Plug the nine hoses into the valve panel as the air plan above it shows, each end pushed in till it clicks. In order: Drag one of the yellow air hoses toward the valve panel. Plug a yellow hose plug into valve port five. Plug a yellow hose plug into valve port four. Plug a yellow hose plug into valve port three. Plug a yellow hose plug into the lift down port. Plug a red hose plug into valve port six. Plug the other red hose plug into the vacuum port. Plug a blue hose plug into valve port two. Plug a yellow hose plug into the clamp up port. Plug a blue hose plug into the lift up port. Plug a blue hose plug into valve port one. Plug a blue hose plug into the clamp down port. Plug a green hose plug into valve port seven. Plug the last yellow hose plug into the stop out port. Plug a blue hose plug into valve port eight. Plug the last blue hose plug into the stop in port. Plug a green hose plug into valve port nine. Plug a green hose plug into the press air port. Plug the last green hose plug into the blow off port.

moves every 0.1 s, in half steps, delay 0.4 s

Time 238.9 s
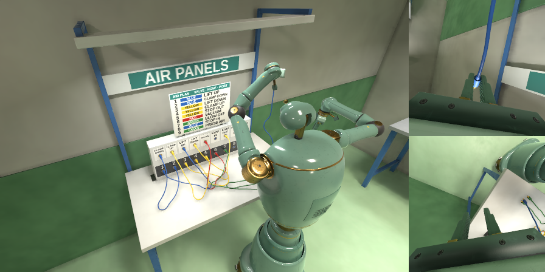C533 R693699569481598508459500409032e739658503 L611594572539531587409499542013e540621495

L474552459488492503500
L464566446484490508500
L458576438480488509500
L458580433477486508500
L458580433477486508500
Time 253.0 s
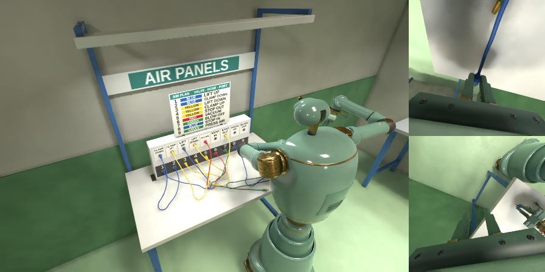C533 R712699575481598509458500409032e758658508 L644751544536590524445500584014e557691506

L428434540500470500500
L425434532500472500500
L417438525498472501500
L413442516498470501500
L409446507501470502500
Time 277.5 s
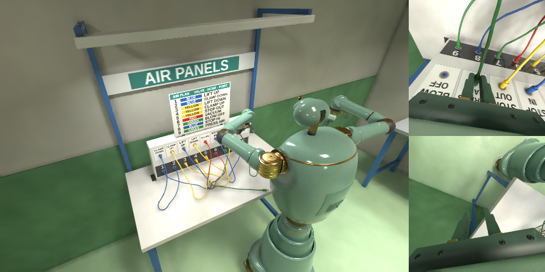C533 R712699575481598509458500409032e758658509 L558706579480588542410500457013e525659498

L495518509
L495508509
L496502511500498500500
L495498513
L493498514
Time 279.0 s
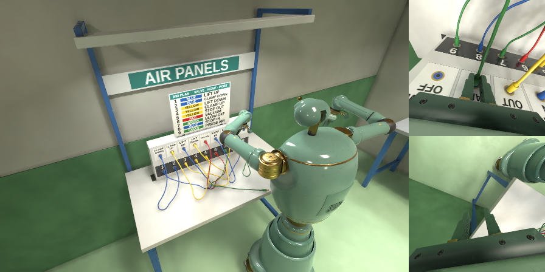C533 R712698575481598509458500409032e758658509 L555712586481590540410501456013e529664501

L502498495
L504498494
hold
hold
hold
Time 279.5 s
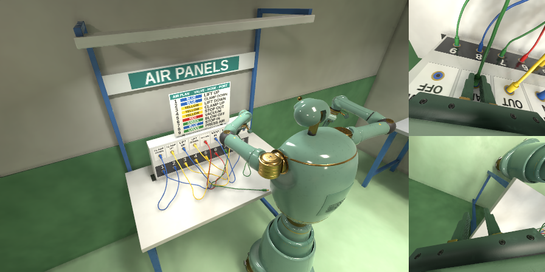C533 R712698575481598509458500409032e758658508 L555712586481589540410500456013e529664501

hold
hold
hold
L504498494498502501518
hold
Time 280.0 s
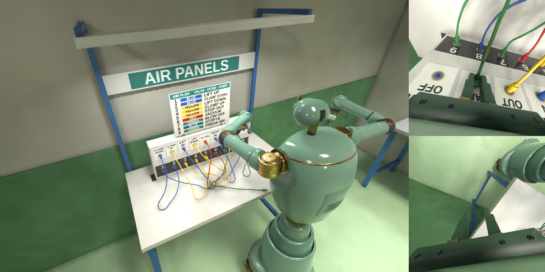C533 R712699575481598509458500409032e758658509 L555712586480589542410501456013e528664500

L503498497500500500500
L499500498
L502490495
L508464483
L516448464500508500500
L526452437500524500500
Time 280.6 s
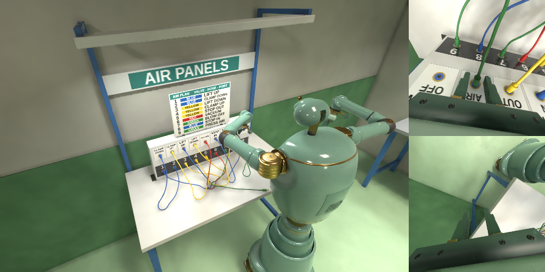C533 R712699575481598509458500409032e758658508 L556712585480589542410500457031e528664500

L531466420500538500500
L534482412497548499500
L538496410497554499500
L537508413497554499500
L535518413497554499500
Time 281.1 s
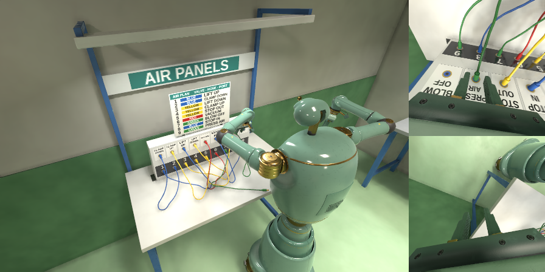C533 R713699575481598509458500409032e758658509 L559704579483589543408500462031e523659496

L532528417497554499500
L531538420497554499500
L530548422497554499500
L531554424497554499500
L529556425498554501500
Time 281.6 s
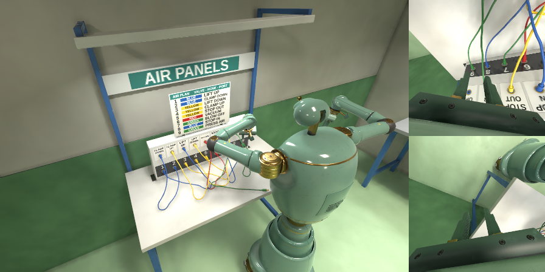C533 R712699575481598509458500409032e758658509 L569702553506589546401500513031e510662482

L528558423498554501500
L529558425497554499500
L529556425499554498500
L528554423499554498500
L528554423498554501500
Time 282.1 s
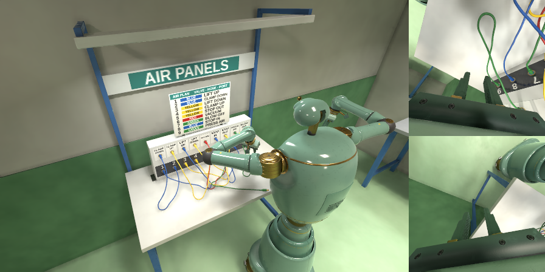C533 R712699575481598509458500409032e758658509 L576714534525589538417500556031e503674470

L528550423498552501500
L530546422499552498500
L530542422500550500500
L526538428500546500500
L522528443500538500500
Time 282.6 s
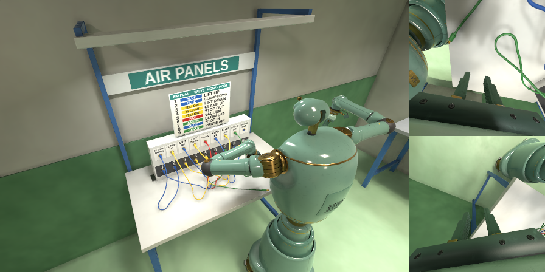C533 R712699575481598509458500409032e758658509 L585732511541590518461500592031e502685460

L516518462498526501500
L507508481498512501500
L500502496
hold
hold
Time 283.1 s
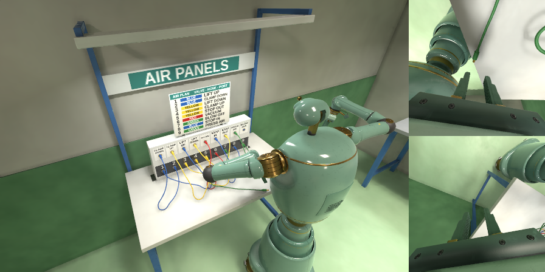C533 R712699575481598509458500409032e758658509 L592743491544590499504499600031e504692457

L496524502e504518485
L495548503
L494554501500498500500
L496552500
L498546501
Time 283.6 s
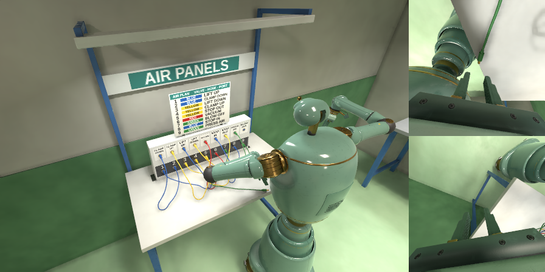C533 R712699575481598509458500409032e758658509 L593744489544590495510500600031e505693457

L498542501
L499536498
L500528500
L500516500
hold
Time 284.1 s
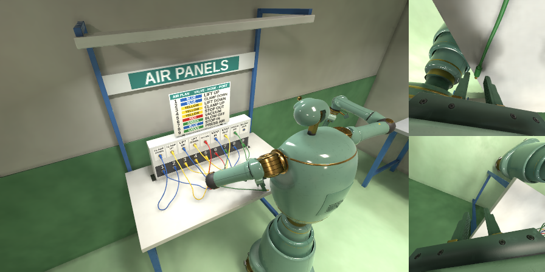C533 R712699575481598509458500409032e758658509 L592759489544590495509501600031e507700452

hold
L500502500500500500469
hold
hold
hold
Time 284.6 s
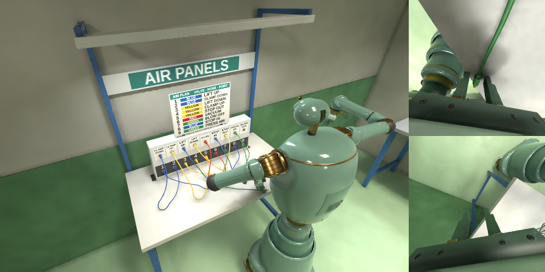C533 R712699575481598509458500409032e758658509 L592764489544590496509500600031e508702451

L501484497500498500500
L502454499500496500500
L504430518500486500500
L508420541498468501500
L510416555499454503500
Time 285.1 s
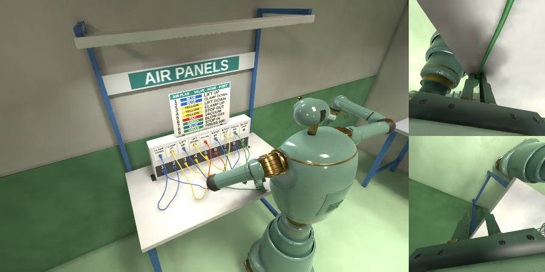C533 R712699575481598509458500409032e758658509 L592764489544590496509500600013e508702451

L512418560501448502500
L512420565501446502500
L510422566501446502500
L508426569500446500500
L505432573498446501500
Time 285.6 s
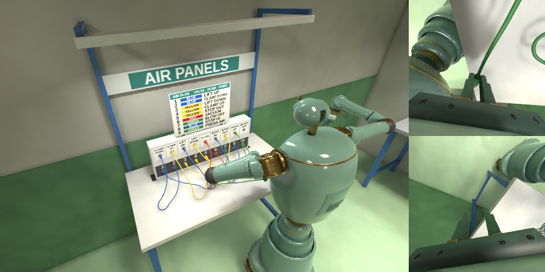C533 R712699575481598509458500409032e758658508 L593744499542590508481500598013e507696458

L500438577499444503500
L496444581501444502500
L490452584500446500500
L486458588500446500500
L481464592501446502500e534460546
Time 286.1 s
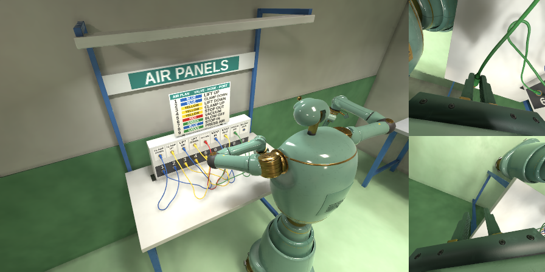C533 R712699575481598509458500409032e758658509 L596725516533591526439500579013e510685476

L480468595501446502500e538466544
L478472596500446500500
L475476598500446500500
L470482597501446502500
L468488598503444501500
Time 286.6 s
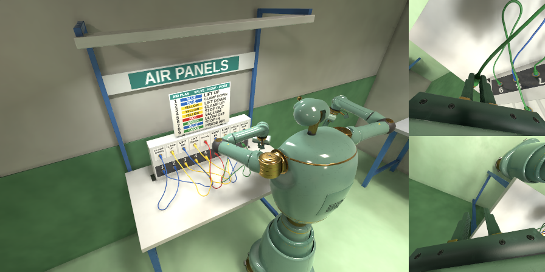C533 R712699575481598509458500409032e758658509 L592711543513591538405500533013e518671491

L467494595502446499500
L464496594502450499500
L466498584503460501500
L473500565503478501500
L480500542
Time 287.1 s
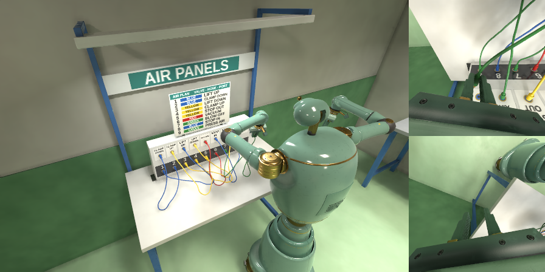C533 R712699575481598509458500409032e758658509 L585706570492592539402500480013e531661502

L488500517
L496500502500500500500
hold
hold
L500500500
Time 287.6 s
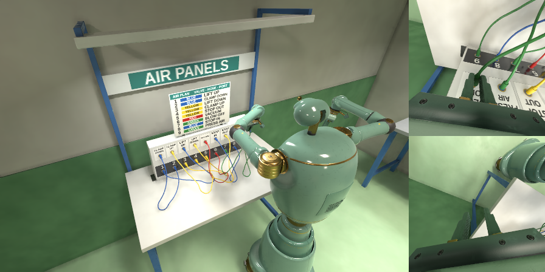C533 R712699575481598509458500409032e758658509 L578706588483592536410500457013e544660509

hold
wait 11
L499514503
L498528505503498501500
L499526507
L498518510
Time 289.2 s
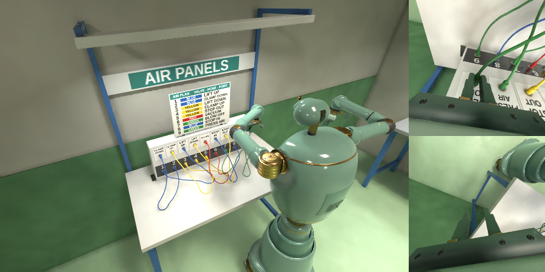C533 R712699575481598509458500409032e758658509 L577706588483592536410500457013e545660509

L496510511
L494502511
L494498511
L493498514
L493498514
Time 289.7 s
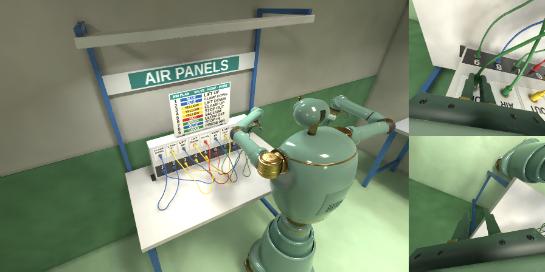C533 R712699575481598509458500409032e758658509 L577712590482591536410500456013e546664510

L492498517
L491498519503500501500
L491498519
L492498517
hold
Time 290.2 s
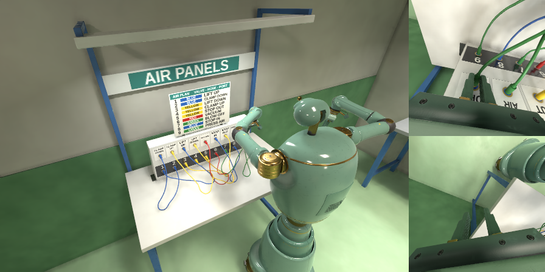C533 R712698575481598509458500409032e758658509 L575712593482592536410500456013e548664510

hold
hold
L499498503
L503498497
L502498495
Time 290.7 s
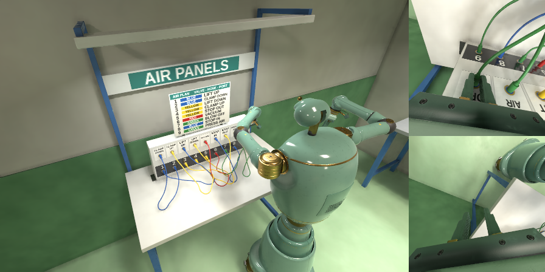C533 R712698575481598509458500409032e758658508 L574712595482592535410499456013e551664511

hold
hold
hold
L503498497500500500540
L503498497500500500540
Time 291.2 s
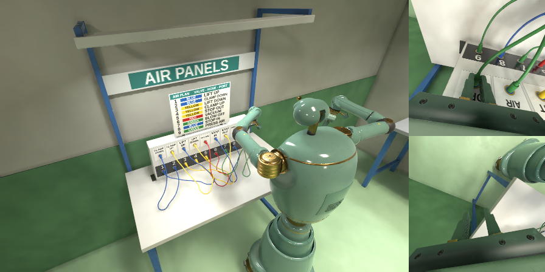C533 R712699575481598509458500409032e758658509 L574712595482591537410500456013e549664511

L503498497500500500539
hold
hold
L499498498
L500494496
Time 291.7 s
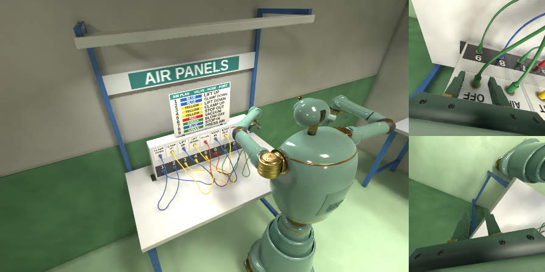C533 R712699575481598509458500409032e758658509 L575712594482591537410500457052e549664511

L505472487
L512450474
L521450446497500499500
L528460421
L532476408496500500500
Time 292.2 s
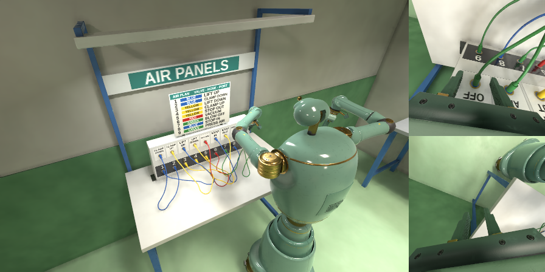C533 R712699575481598509458500409032e758658508 L575712594482591537410500457060e549664510

L533488403495498498500
L531490400495498498500
L526490400495500498500
L521488398493500499500
L519488397493500499500
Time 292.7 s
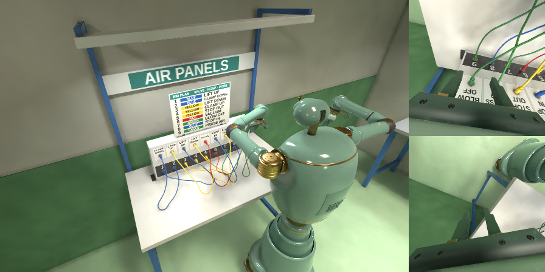C533 R712699575481598509458500409032e758658509 L582700575483592536410500457060e539657507

L516486400495500498500e482464480
L514486406495500498500e485466481
L509488423495500498500e490466483
L505490443e495476489
L503494468496498500500
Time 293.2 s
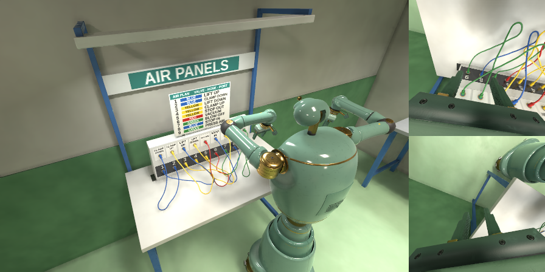C533 R712699575481598509458500409032e758658509 L588697548484593534410500457060e531646501

L501500488
hold
hold
hold
hold
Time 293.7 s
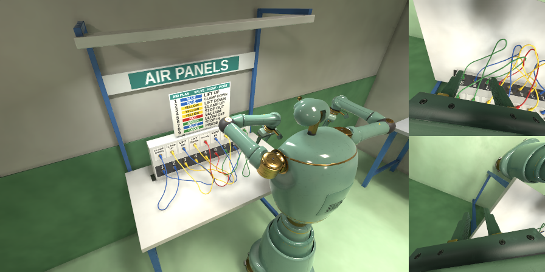C533 R712699575481598509458500409032e758658509 L590694532485594531410500456060e528639497

hold
hold
hold
hold
hold
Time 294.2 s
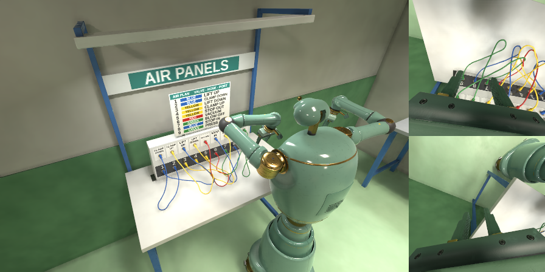C533 R712699575481598509458500409032e758658509 L590695532485594531410500456060e528639497

hold
hold
hold
hold
hold
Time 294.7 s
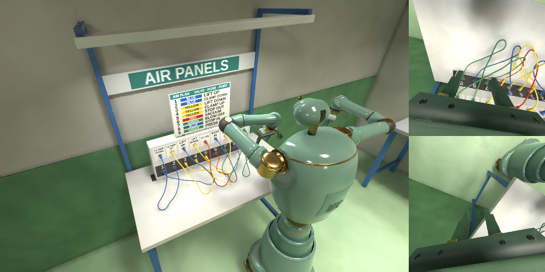C533 R712699575481598509458500409032e758658509 L590695532485594531410500456060e528639497

done
